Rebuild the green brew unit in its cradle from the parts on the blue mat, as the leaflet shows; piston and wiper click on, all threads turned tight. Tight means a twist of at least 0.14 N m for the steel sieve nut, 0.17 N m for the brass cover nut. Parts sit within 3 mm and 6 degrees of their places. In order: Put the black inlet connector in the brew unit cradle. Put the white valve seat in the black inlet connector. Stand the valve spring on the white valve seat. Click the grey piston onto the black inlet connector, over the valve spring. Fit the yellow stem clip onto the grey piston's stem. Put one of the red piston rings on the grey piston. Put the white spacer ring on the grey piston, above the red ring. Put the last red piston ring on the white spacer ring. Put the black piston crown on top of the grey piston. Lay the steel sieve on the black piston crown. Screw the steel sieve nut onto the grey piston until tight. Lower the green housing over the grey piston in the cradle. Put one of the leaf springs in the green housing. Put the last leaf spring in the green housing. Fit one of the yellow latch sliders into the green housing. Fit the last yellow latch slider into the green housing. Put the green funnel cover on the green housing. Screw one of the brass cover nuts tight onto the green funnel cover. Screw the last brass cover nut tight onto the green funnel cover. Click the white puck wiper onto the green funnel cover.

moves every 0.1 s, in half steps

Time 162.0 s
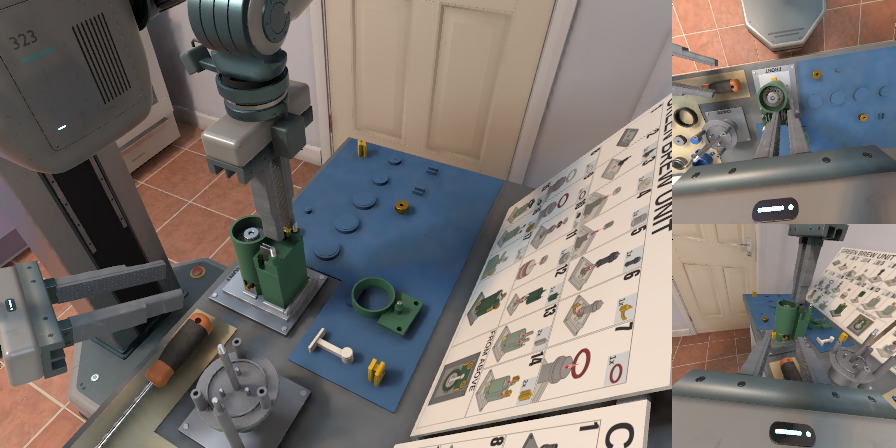C543 R444610344577534555558500419046e315566278 L476604359500600500549500587014e508525437

L499498504
L499494504
L499474504
L502454501500504500500
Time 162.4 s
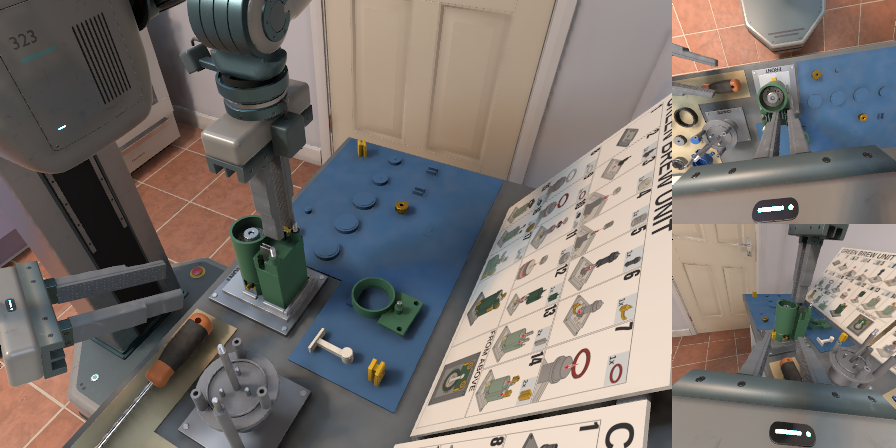C543 R444610344577534555558500419046e315566278 L476603359500600500549500587014e508525437

L512450485500522500500
L528462466500546500512
L542492447500568500500
L551520435500582500500
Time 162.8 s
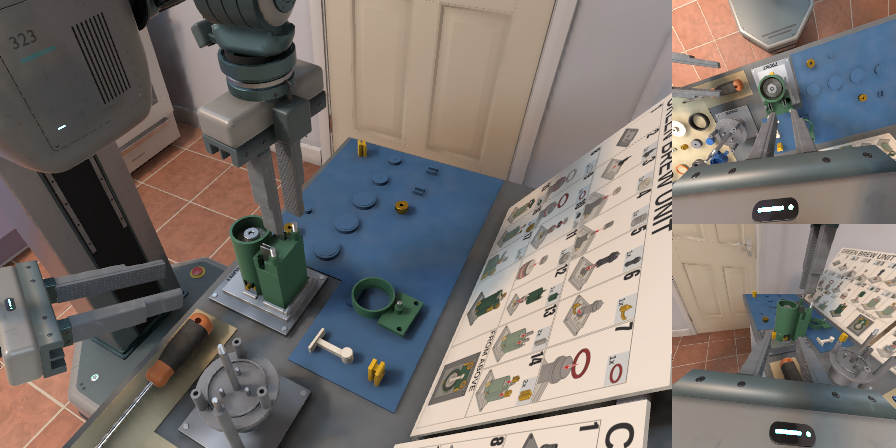C543 R444610344577534555558500419046e315566278 L480597354500600500566500575026e506525435

L555538430498590499500
L557544429498592499500
L557546429498592499500
L557546431499592498500
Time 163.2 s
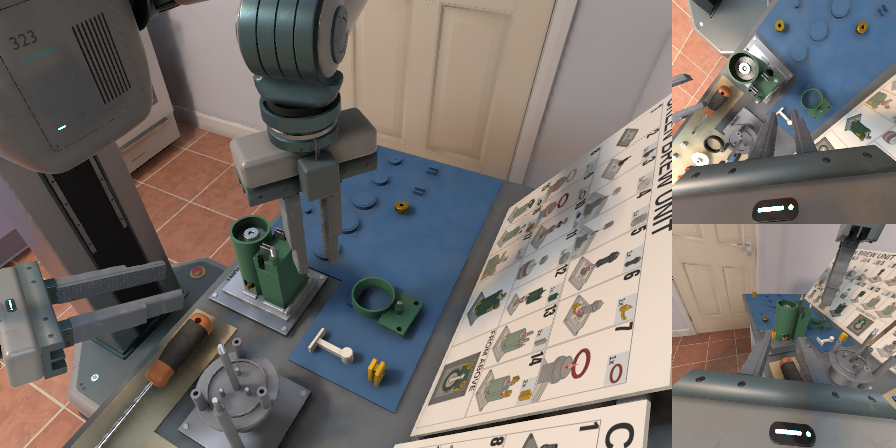C543 R444610344577534555558500419046e315566278 L489604342499600500595501533026e505535426

L557546431499592498500
L557546429499592498500
L557548431498590499500
L554552434496586499500
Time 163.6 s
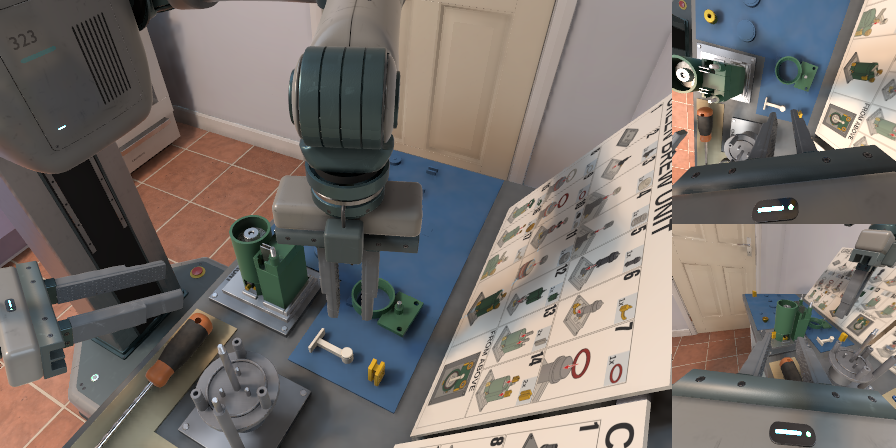C543 R444610344577534555558500419046e315566278 L498611332499600501599501487026e500544415

L540554451497566497500
L525552470497542497500
L512536487499520498500
hold
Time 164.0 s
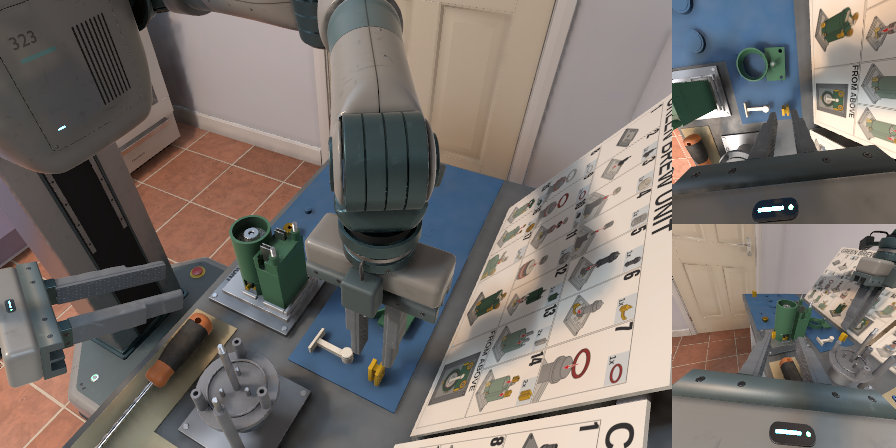C543 R444611344577534555558500419046e315566278 L504621323499600500588501452026e495551408

hold
hold
hold
L499514504
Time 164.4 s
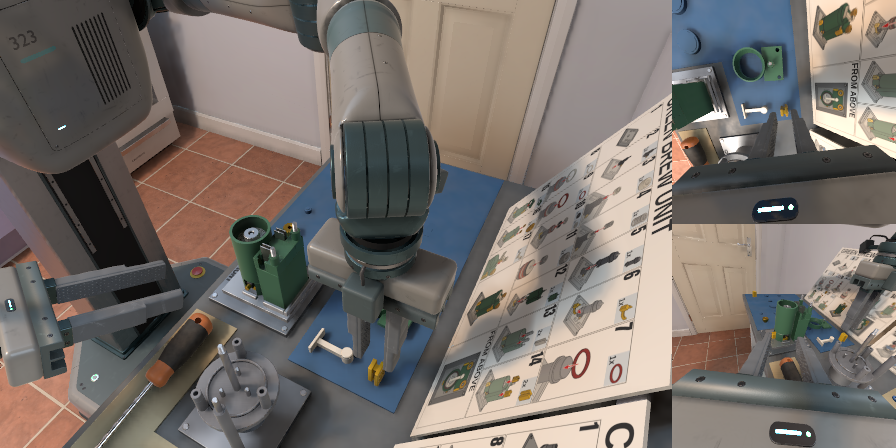C543 R444610344577534555558500419046e315566278 L505621323500600500587500451026e495552408

L499528504498502499500
L499538504
L499534502
L499520502500502500500
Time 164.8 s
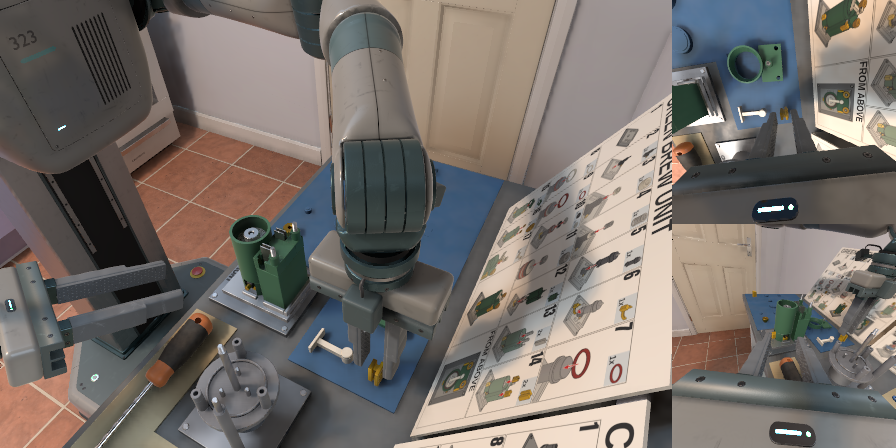C543 R444610344577534555558500419046e315566278 L505627323500600500587500450026e495555409

hold
hold
L497498503500500500474
hold
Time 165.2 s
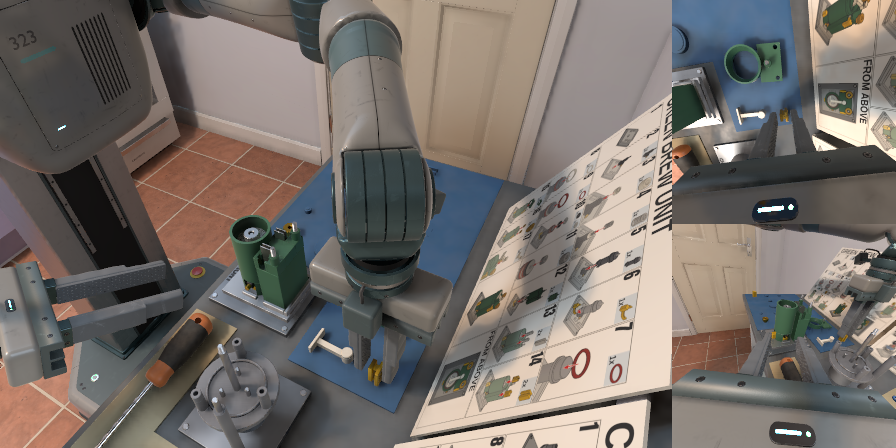C543 R444610344577534555558500419046e315566278 L505628323500600500586500450025e495556408

hold
hold
L499494502
L499476502
L498452506500496500500
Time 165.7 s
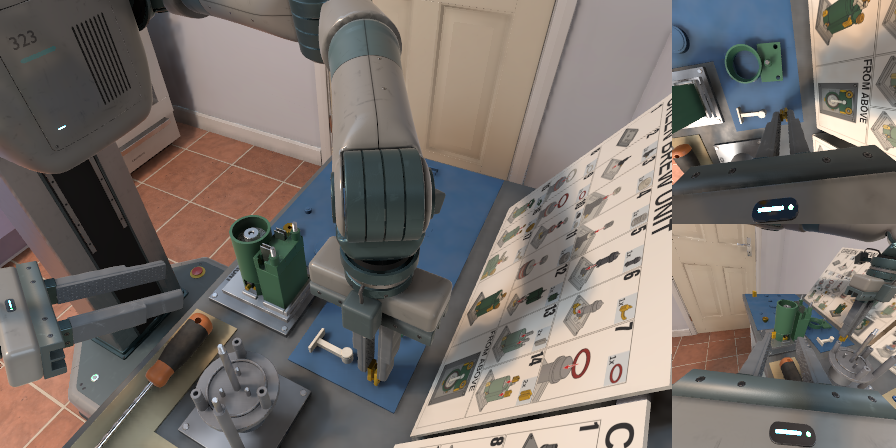C543 R444611344577534555558500419046e315566278 L505627323500600500586500450013e495555408

L485430523500476500500
L471422544500452500500
L459420565500432500500
L452424576500420500500e539434563
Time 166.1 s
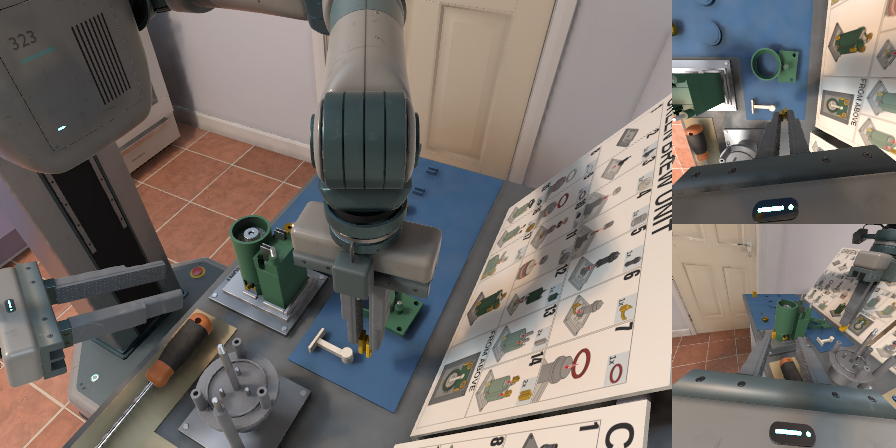C543 R444610344577534555558500419046e315566278 L501616328501600500595499469013e499547414

L447426581499412502500
L447426581501410502500
L444428582501408502500
L447428581501410502500
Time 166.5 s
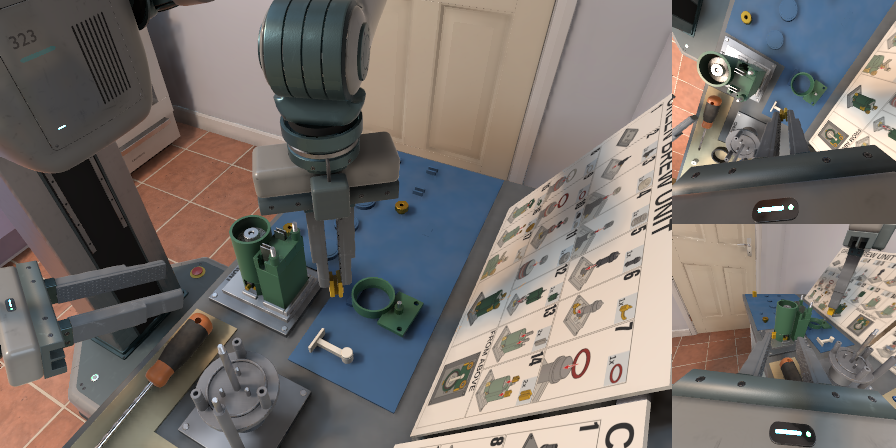C543 R444610344577534555558500419046e315566278 L492604341501600499598499519013e505536426

L447428581501410502500
L447426581501410502500
L446428583501408502500
L447438579501412502500
